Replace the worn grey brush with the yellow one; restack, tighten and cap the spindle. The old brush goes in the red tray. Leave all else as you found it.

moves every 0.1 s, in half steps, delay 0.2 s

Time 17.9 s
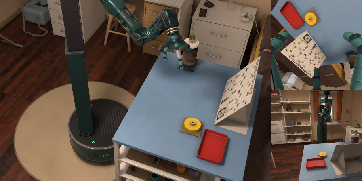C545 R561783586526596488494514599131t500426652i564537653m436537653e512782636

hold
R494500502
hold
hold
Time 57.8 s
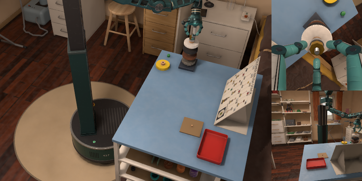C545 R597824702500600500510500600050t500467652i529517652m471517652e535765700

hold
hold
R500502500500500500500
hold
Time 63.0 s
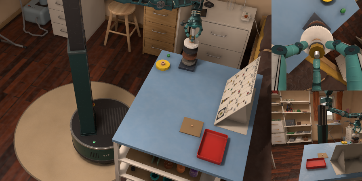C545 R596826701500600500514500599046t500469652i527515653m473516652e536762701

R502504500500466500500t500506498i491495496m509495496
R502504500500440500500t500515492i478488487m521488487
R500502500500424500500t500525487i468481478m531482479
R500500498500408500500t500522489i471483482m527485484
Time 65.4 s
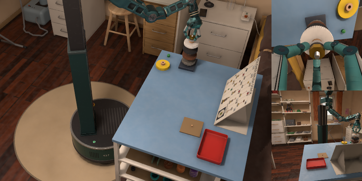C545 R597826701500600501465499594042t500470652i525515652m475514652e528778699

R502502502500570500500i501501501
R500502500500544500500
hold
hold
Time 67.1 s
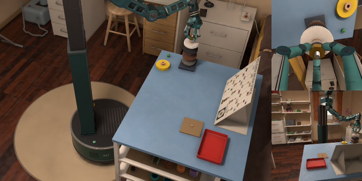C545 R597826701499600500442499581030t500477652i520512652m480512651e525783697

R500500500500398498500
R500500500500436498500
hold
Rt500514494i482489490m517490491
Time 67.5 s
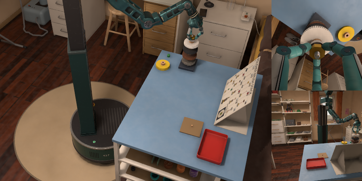C545 R597826702500600500400500508030t500477652i520512652m480512652e518792690

R500500498500500500500t500511495i486491492m514492493
Ri485491492
hold
hold
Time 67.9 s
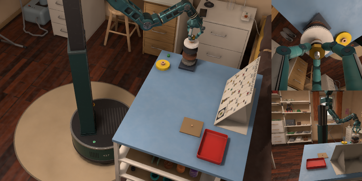C545 R597826702500600500400500504031t500476652i520512652m479512652e518792690

hold
R500498498
R498498498
Rt500512495i484490492m515491493
Rt500514494i482489490m517489491
Rt500516493i480488489m520488489
Ri479487488m521487489
Rt500509497i489493495m511493495
Rt500499500i500500501m500500501
R498498498500526500500i501501500m499500500
R498500498500570500500t500498500i501501500m499501500
R500502500500600500500t500498500i502501499m499500499
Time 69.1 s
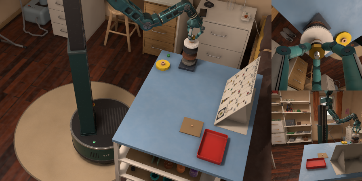C545 R597825701500600500400500507033t500475652i521512653m478513653e518792690

R502502502500610500500t500497500i503502500m499501499
R502502502500610500500t500495500i506503500m496502499
R502504502500610500500t500495500
R502502500498602500500
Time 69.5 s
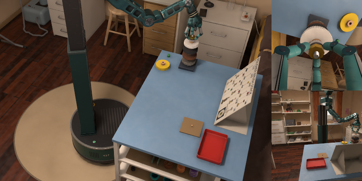C545 R596825701500600501423500564037t500473652i522513652m476514652e522787695

R502500500498590502500i502501500
R502502500500578500500
R500502500500556500500
hold
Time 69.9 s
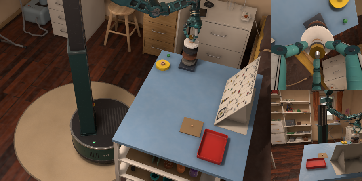C545 R597825701500600500489500599047t500468652i527516652m472516652e532772700

R500502500500506500500
hold
R502502500
Rt500505500i495497500m504498500
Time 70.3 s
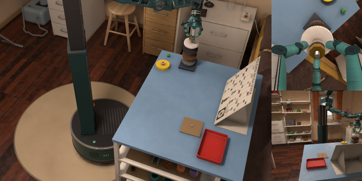C545 R597825701500600500515500599048t500468652i528516652m472516652e536763700

R502502500500498500500t500511500i490494500m509495500
Rt500511500i490494500
R500502500500498500500t500504500i496497500m508495500
R502504500500478500500m501500500
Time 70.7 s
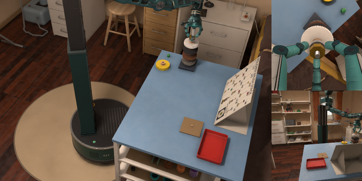C545 R597825701500600500514500599035t500475652i523513653m477513652e536764700

R502504500500446502500t500507496i489493494m509495495
R500504500500426500500t500514494i481489490m516491491
R500502500500412500500t500514494
R500500502500398500500
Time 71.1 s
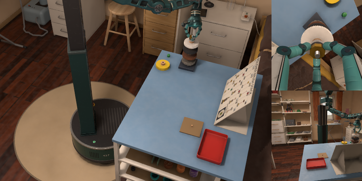C545 R597825701499600500487500599032t500476652i521512653m479512652e530775699

R500502500500390500500t500515494i480488490m518490491
R498500500500390498500t500517492i478487488m520488489
R498500500500390498500t500518492i477487487m521488488
R498502500500394500500
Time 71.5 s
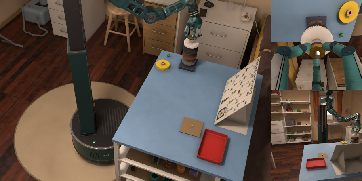C545 R597825701499600500429499570031t500477652i521512652m479512652e523785696

R498500498502428500500
R498500498502470500500
hold
hold
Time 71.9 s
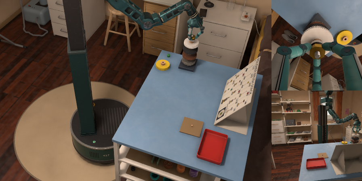C545 R597825702500600500400500505030t500477652i520512652m479512652e518792690

Rt500515494i481488490m518489491
R498500498500510500500t500506498i492495497m508495497
R496500500500548500500t500499500i501500500m499500500
R496502500500588502500
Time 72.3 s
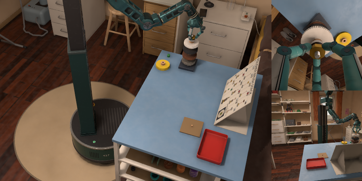C545 R597825702500600500400500505030t500477652i520512652m479512652e518792690

R498502500502608502500t500499500i502501500m499501500
R500502502500612500500t500498500i502501500m499501500
R502502502498612500500t500496500i504503500m497502500
R502502500498608502500t500493500i506503500m495503500
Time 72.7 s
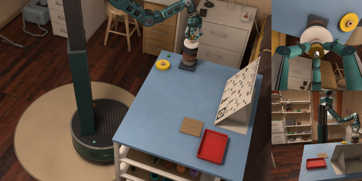C545 R596825701500600501430499572036t500474653i522513653m476514652e523786696

R502500498498596500500t500493500m496502500
R502500500500584500500t500496500
R500502502500570500500t500499500
R500500500500542500500
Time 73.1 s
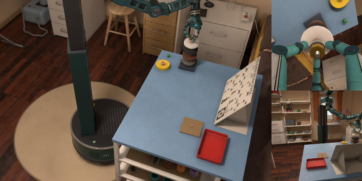C545 R597825701500600500496500600048t500467653i528516653m472516652e533770700

hold
hold
hold
hold
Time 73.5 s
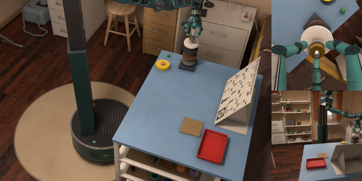C545 R597825701500600500514500599048t500467653i528516653m472516652e536763700

R502504500
R502504502
R502504502
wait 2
Rt500501500i499500500
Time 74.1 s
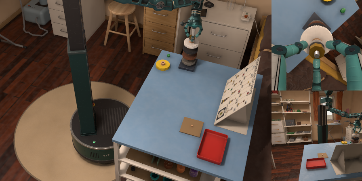C545 R597825702500600500514500599048t500467653i528516653m472516652e536763700

Rt500506500i494497500m505497500
Rt500512500i490494500m510494500
R502502500500498500500t500512500i490494500m510494500
R502502500500492500500t500503499i495497498m504498499
R502504502500468500500t500507496i490494494m509495495
R502504502500442500500t500514492i481489488m517490489
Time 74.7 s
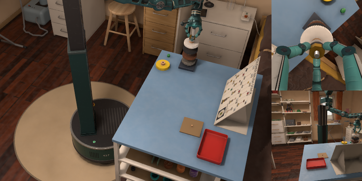C545 R597825701500600500513500599033t500475654i522512654m479512653e536764700

R500502500500426500500t500518491i478487487m520488488
R500502500500410500500t500516492
R500500500500398500500m518489490
R500500500500392498500
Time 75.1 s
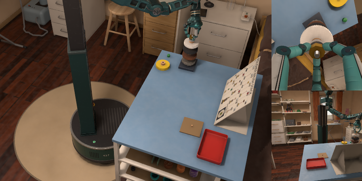C545 R597826702499600501468499595030t500477651i521512652m480511651e527779699

R500500500500390498500
R500500498500390498500
R500500498500398498500
R502500498500436498500
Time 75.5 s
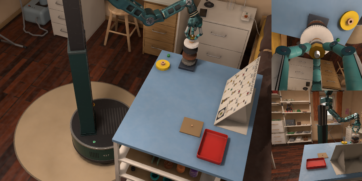C545 R597826702499600500409499541030t500477651i521512652m480511651e520790693

R502500498
hold
hold
Rt500508497i489493495m510495496
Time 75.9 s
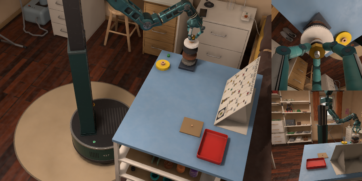C545 R597825702500600500400500504030t500477651i521512652m480511651e518792690

R500500498500510500500t500499500i499500500m501500500
R500500498500548500500i501500500m499500500
R500502500500588502500t500499500i501501500m499501500
R500502500500608502500t500499500i502501500m499501500
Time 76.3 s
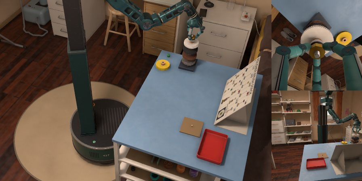C545 R597825702500600500401500511033t500475652i521512652m479512652e519791691

R500504502498612500500t500498500i502501500m498501500
R500502502498612500500t500495500i505503500m495503500
R500502500498608502500t500495500m494503500
R502502498500596502500i503502500m496502500
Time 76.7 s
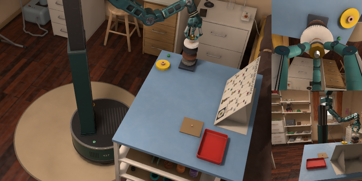C545 R597825702500600501438500579037t500473652i524514652m477513652e525782698

R502502500500582500500t500498501
R500502500500570500500
R500500500498542500500
Rt500499500m499500501
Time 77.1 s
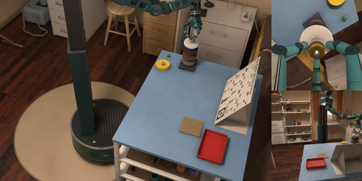C545 R597825702500600500502500600047t500469652i528516652m473516652e535765700

hold
hold
Rt500506500i495497500m505497500
Rt500512500i491495500m510494500
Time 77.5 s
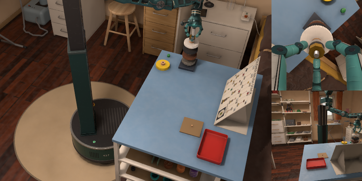C545 R597825702500600500514500599048t500468652i528516652m472516653e536762701

R502504500502498500500t500512500i490494500m511494500
R502504500502492500500t500503499i496498499m505497498
R502504502500466500500t500507496i491495495m510494495
R500504502498440500500t500514492i482490489m518490489
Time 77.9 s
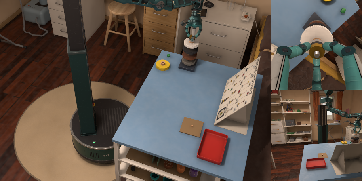C545 R597825702500600501512499599033t500475653i522512653m479512654e536764700

R500502500500424500500t500517492i478487487m520488488
R500502500500408500500
R498500500500396500500
R498500500500392500500t500515493m519489490
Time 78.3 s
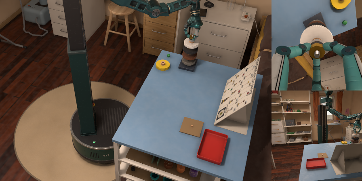C545 R597826702500600500457499590030t500477651i521512652m481511651e527779699

R498500498500390498500i479488489
R498500498500388498500
R500500498500400498500
R502500498500440500500
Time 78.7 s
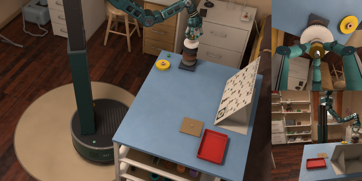C545 R597825702500600500408500540030t500477651i521512652m481511651e521789694

R502500498502480500500
hold
hold
Rt500511495i485491492m514492493
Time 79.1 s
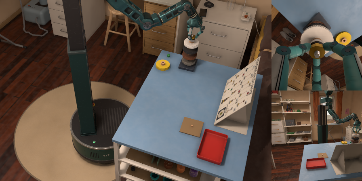C545 R597825702500600500400500503030t500477651i521512652m480511651e518792690

R502500498500510500500t500503499i495497498m504498498
R502500498500548500500t500499500i501500500m499500500
R500500498500590502500t500499500i501501500m499501500
R500502500500608502500t500498500i502501500m499501500
